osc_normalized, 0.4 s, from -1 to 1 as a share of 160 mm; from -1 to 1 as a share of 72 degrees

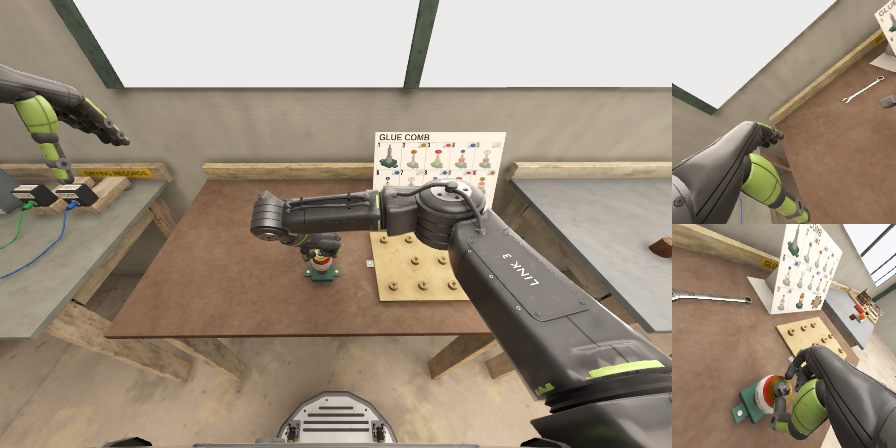R 458 41 82, 0 1 -100, 52 -86 -1, 16, tips 17 25 107, 17 68 108, 6 44 65, -10 41 58, -22 41 53. L 434 392 382, 0 0 -100, -100 0 0, 96, tips 15 12 123, 21 -106 124, 4 -106 125, -13 -107 122, -28 -104 102. Base. Head 0 46. Camera 104 4 565, 69 0 -72, 0 -100 0

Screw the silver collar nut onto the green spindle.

[-0.001, 0.008, 0.007, 0.002, -0.009, 0.591, 0.65, 0.002, 0.010, -0.006, 0.000, 0.000, 0.000, 0.000, -0.002, 0.032, 0.001, -0.003, 0.031, 0.006, -0.007, 0.015, -0.002, 0.002, 0.000, 0.000, 0.000, 0.000, -1.00, 0.000, 0.000, 0.000, 0.000, 0.000, 0.000, 0.000, 0.000, 0.000, 0.000, 0.000, 0.000, 0.000, 0.000, 0.000, 0.000, 0.000, 0.000, 0.000, 0.000]
